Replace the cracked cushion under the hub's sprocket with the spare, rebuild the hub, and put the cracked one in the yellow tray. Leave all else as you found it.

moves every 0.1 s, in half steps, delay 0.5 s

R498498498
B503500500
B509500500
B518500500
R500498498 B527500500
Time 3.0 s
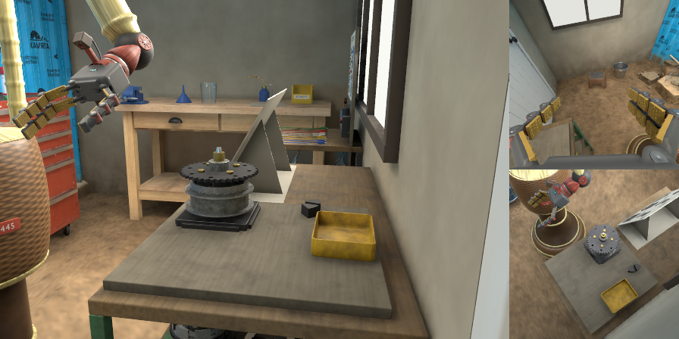C515 R413532424469548418408508539132e376411484

B534500500
B538500500
B538500499
R494496501 B536500499
B531500500
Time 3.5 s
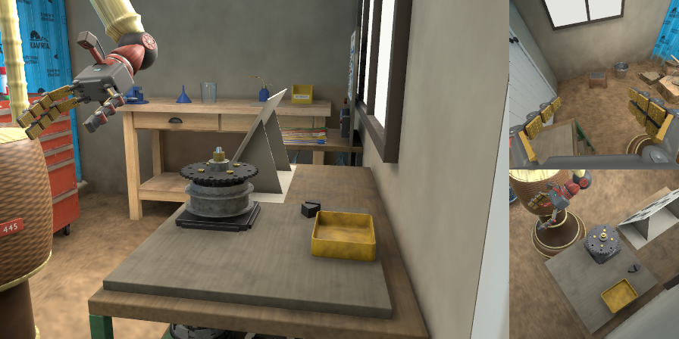C515 R417532422469548418408508539132e379411482

B524500500
B515500500
hold
hold
hold
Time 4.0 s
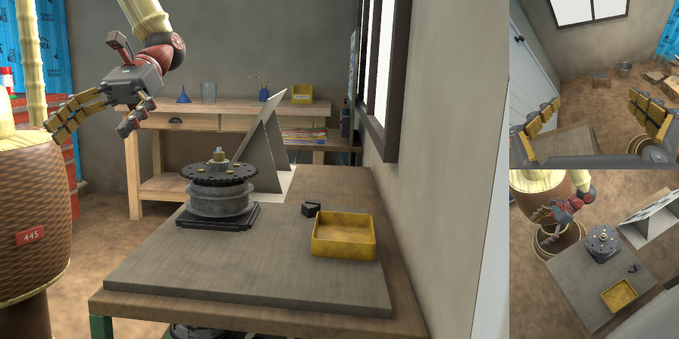C515 R433532412469548418408507539132e394411473

hold
hold
hold
hold
hold
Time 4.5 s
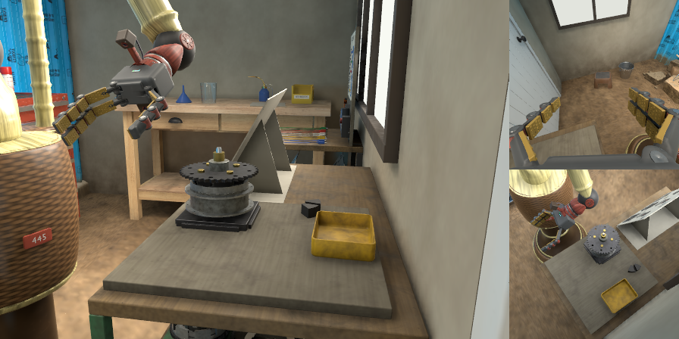C515 R437532410469548418408508539132e400411470

R502496510502498500460
R512498522504496501460
R527496544509492502460
R538496562513488506500
R550494580520482506500
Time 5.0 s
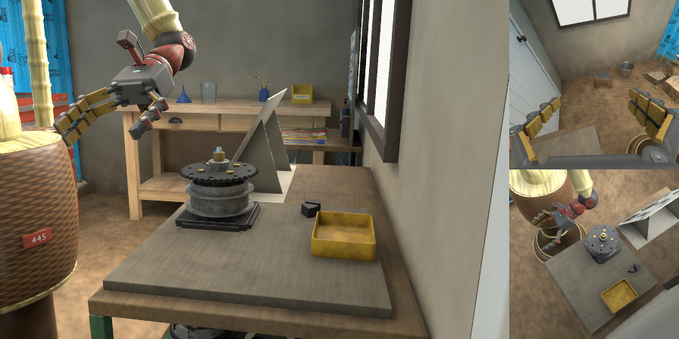C515 R437532409469548418408508539132e400411469

R558492591526474507460
R561490596530464509460
R563488598534456510460
R561486594537448511460
R560484590536442509460
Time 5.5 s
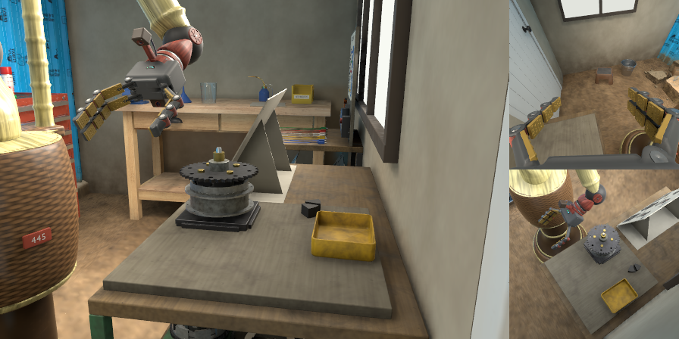C515 R443532418472552419406504534130e400410473

R555486583532436506460
R549486576529432503462
R543488567524430499500
R540490560518428497500
R534498551511428494500
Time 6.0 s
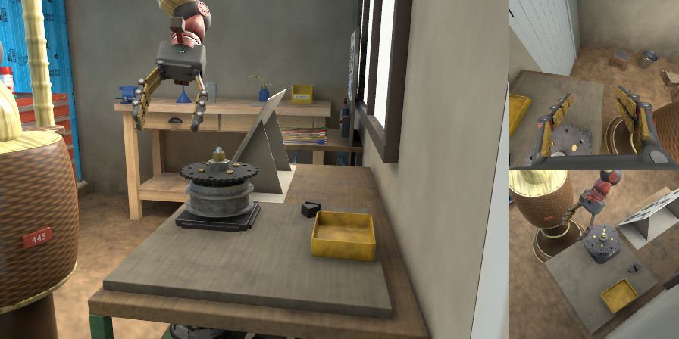C515 R460529444495572431401489496085e393404479

R531502543508428488500
R522508532504436487500
R513514524499444486500
R505516515498460488500
R499514506499474492500
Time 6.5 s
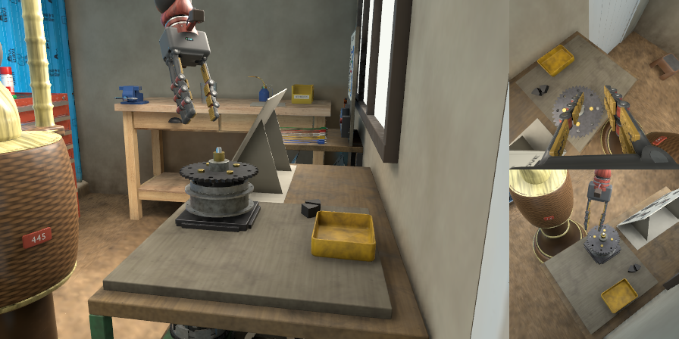C515 R472527461526583451418492444044e379398478

R498508502
hold
hold
hold
hold
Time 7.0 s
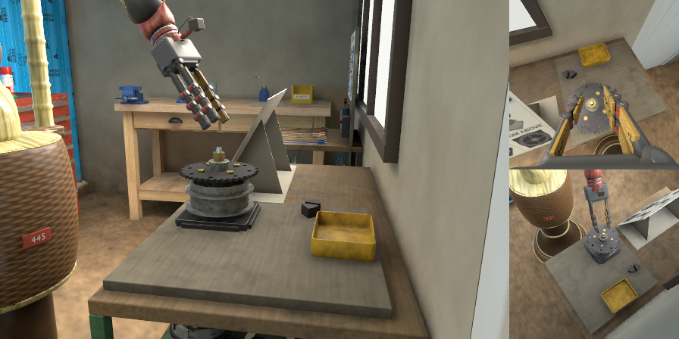C515 R477531469554580474457499410042e370399475

hold
R495494497
R493492497
hold
hold
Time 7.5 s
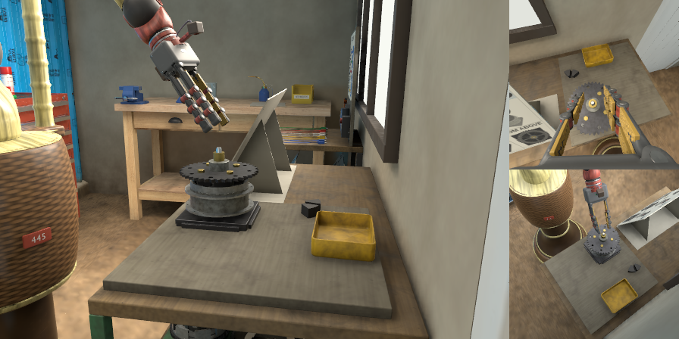C515 R477532470556579475460499408042e369400475

hold
R498500498
R498506500
R498518502502498500500
R501536506
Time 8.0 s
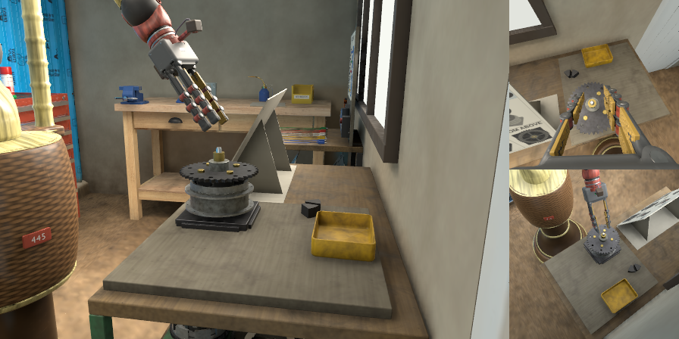C515 R477531469556579475460500408042e368400475

R503552506
R501556506
R501546504
R498532502
R496522499
R496512499
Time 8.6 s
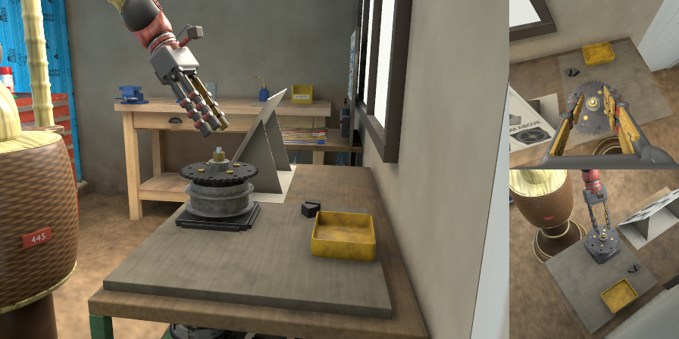C515 R477536470556580476461500408042e370402475

R496502499
hold
hold
R498496500500500500468
hold
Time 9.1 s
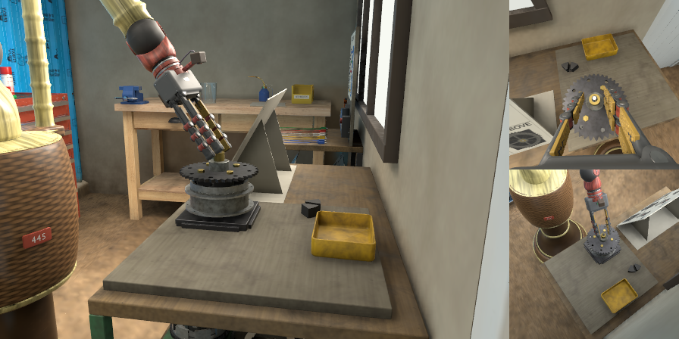C515 R478547471556580476461500408042e375410476

hold
hold
hold
hold
hold
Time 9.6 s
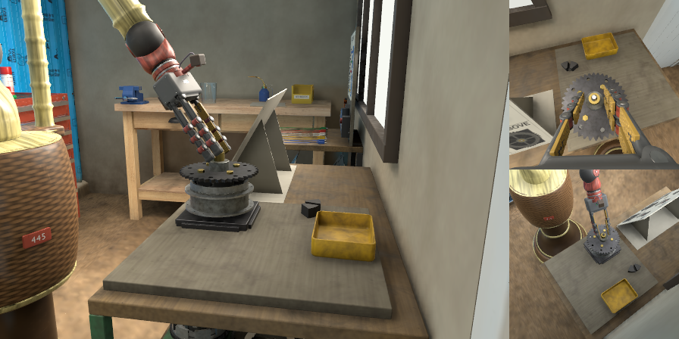C515 R478548471556580476461500408042e375411476

hold
hold
hold
hold
R496488499
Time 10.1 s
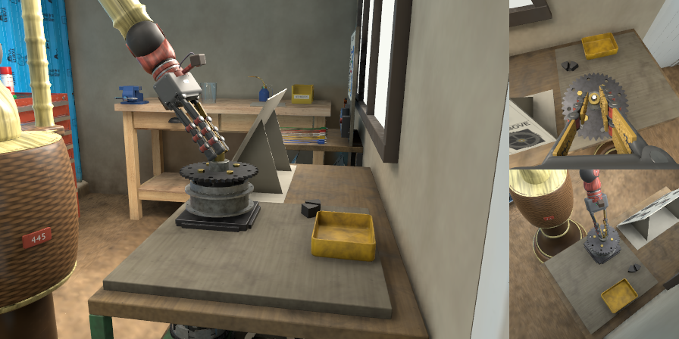C515 R478548471556580476461500408023e375411476

R496474499
R498456498
R496448499
R495450495500502500500
R494460489500506500500
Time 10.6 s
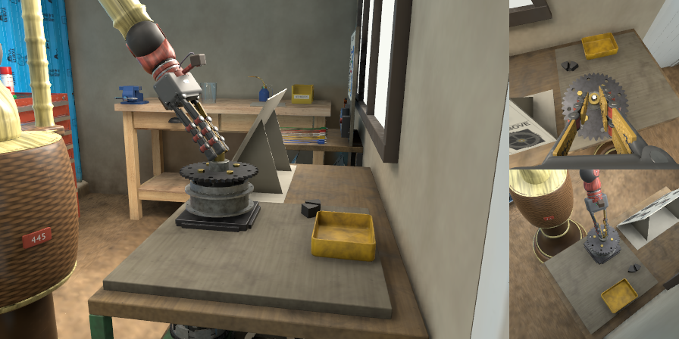C515 R478548471556580476461500408022e375411476

R486480470500510500500
R477504452500514502500
R469526431500516500500
R464542419500518500500
R462554416498518500500
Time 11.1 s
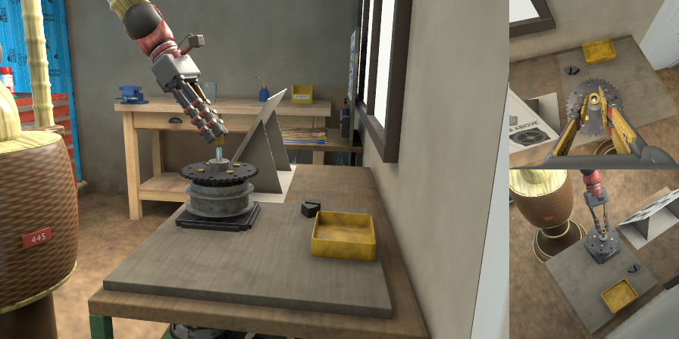C515 R478538470556579476460501408022e371404476

R462560418498518500500
R463568422498518500500
R465572425498518498500
R469578431498516498500
R470582439498516498500
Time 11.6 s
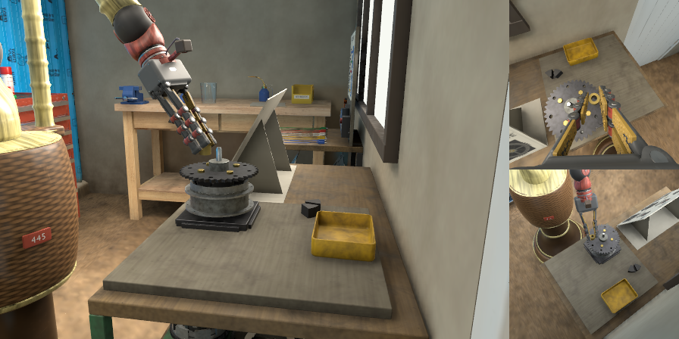C515 R472542457552580471450501413022e370405473

R477578453500512498500
R484568468500510498500e529554490
R489548486500506498500
R493532495498504498500e528522497
R498512498
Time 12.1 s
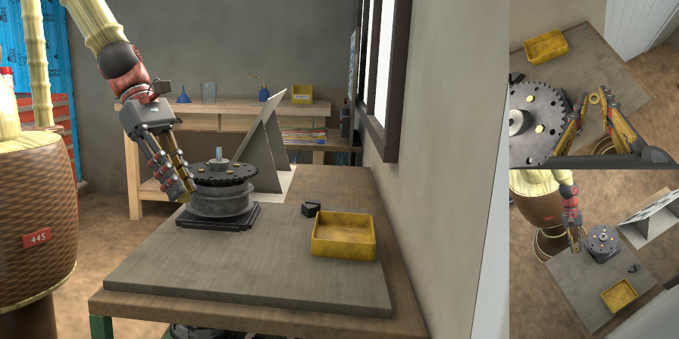C515 R464562436546580462437500423022e372419470

hold
hold
hold
hold
R498500500
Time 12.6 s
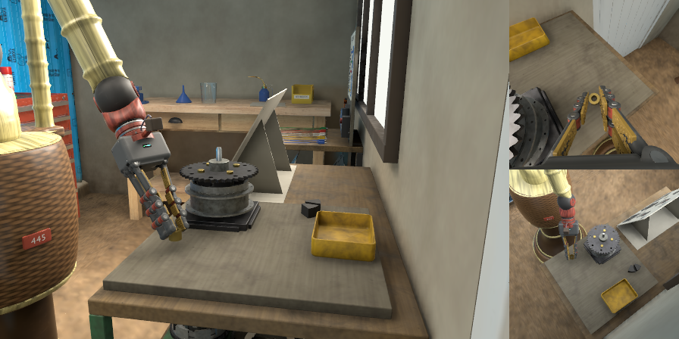C515 R461576430544580459432500427022e378431468

R498504500e512504498
R498506500e516504497
R498506500e518504497
R498506500
R498506500
R498506498
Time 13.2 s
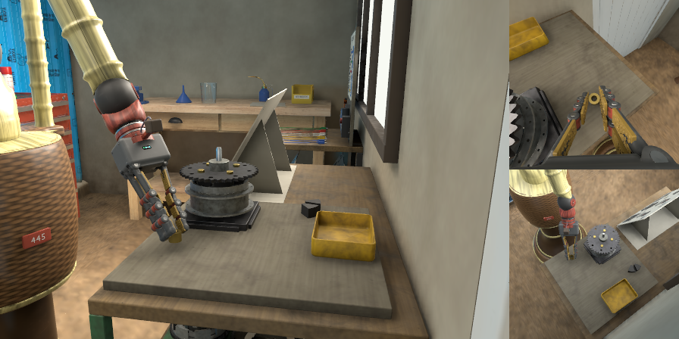C515 R461577430544579458432500427022e379431468

R496506499
hold
R498496498
hold
R498496500
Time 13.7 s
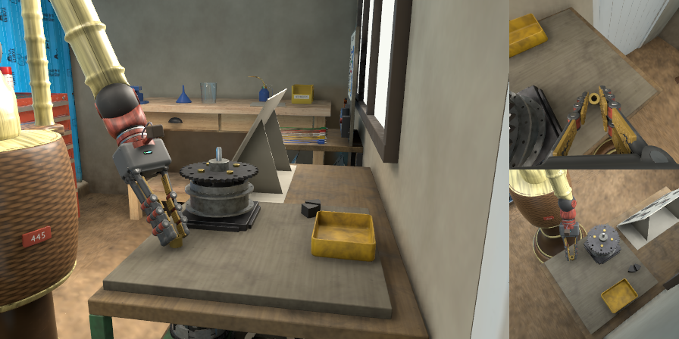C515 R461579431544579458431500427022e381432467

hold
hold
hold
R498498498500500500536
hold
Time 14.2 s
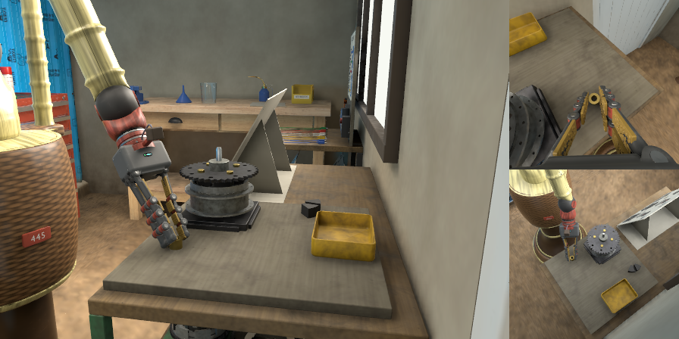C515 R461580430544579458432500427022e382433467

hold
hold
hold
hold
hold
hold
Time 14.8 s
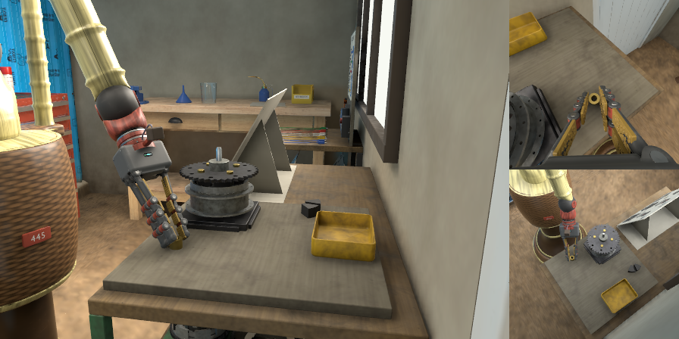C515 R461580431544579458432500427023e382433467

hold
hold
R498494500
R496486501
R496474499
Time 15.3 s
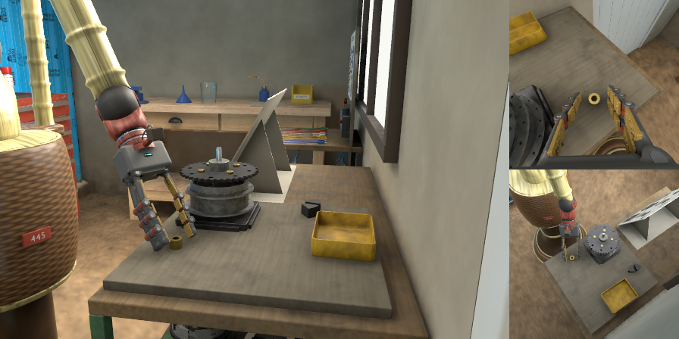C515 R461580430544579458432500427056e382433467

R498454500
R500436502502498500500
R505418513502494502500
R509404525500492502500
R516400542500488502500
R523408557500486502500
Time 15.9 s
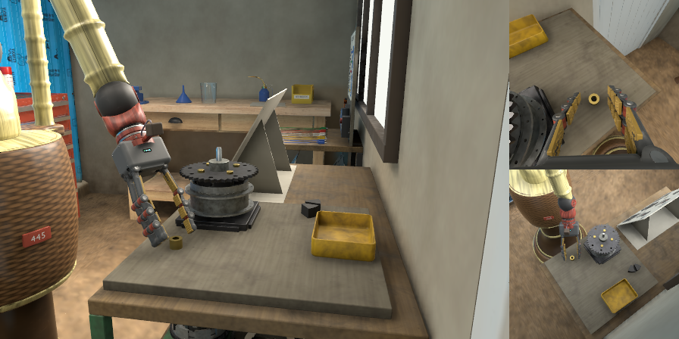C515 R461578431544579458432500427058e381431467

R530416570502484502500
R533426579502484502500
R535436587502482502500
R536448593500480502500
R538468595500478502500
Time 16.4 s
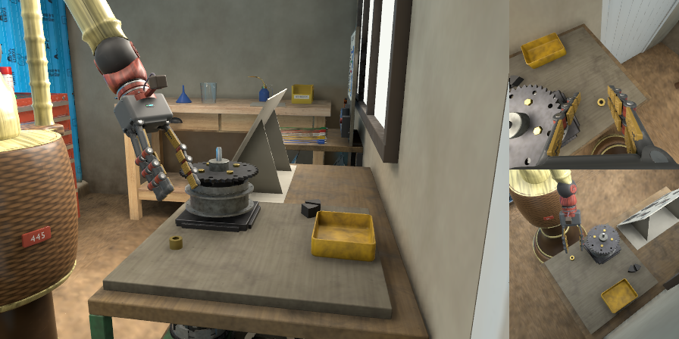C515 R464555437547580462437500422058e374415469

R537488589502478500500
R527512566502480500500
R516528544502484500500
R504538522
R501536506
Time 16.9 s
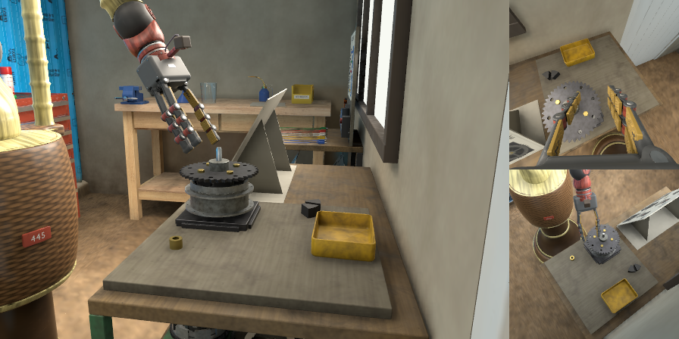C515 R472540456550580469448500415058e373401473

R498534500
R496534501
R496528501
R498522500
R498510498
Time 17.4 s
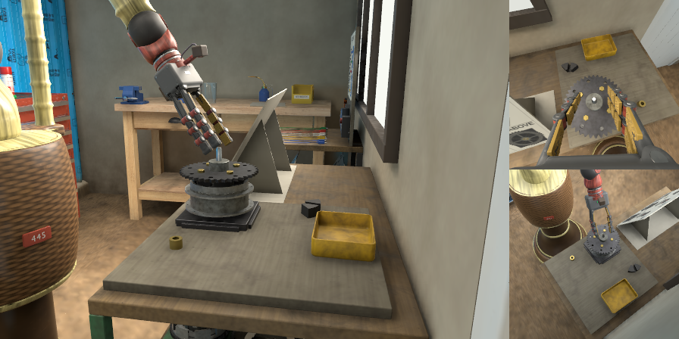C515 R478545471554581476460499408058e379404477

hold
hold
hold
R496498501500500498471
hold
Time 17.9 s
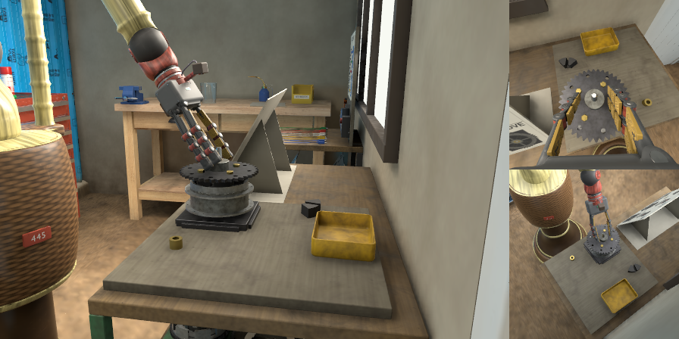C515 R478553471554581477460500408058e382410477

hold
hold
R498496498
hold
hold
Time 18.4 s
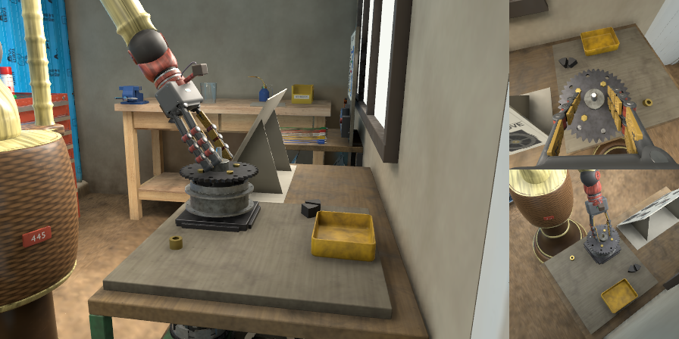C515 R478553471554581477460500408058e382411477

hold
hold
hold
hold
R498488498
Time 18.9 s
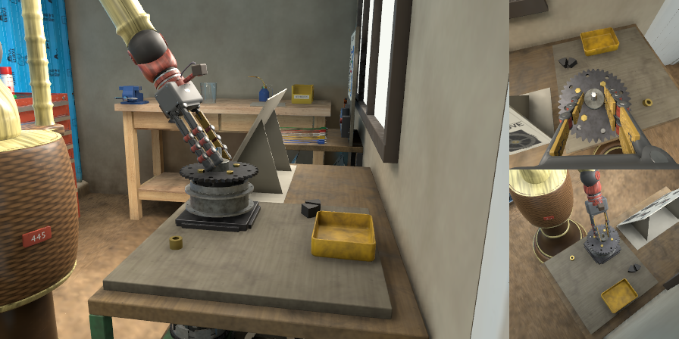C515 R478553471554580476460500408043e381411477

R498478498
R498456498
R498436500
R496422501
R496422501
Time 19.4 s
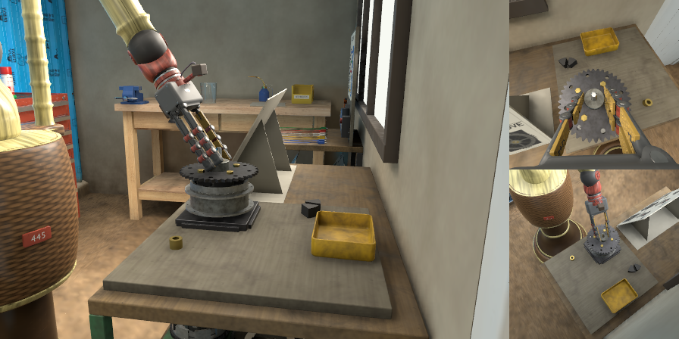C515 R478553471554580476460500408043e381411477

R496424501500500500500
R496428499
R500430490500504498500
R506438477500508498500
R512458457500510498500
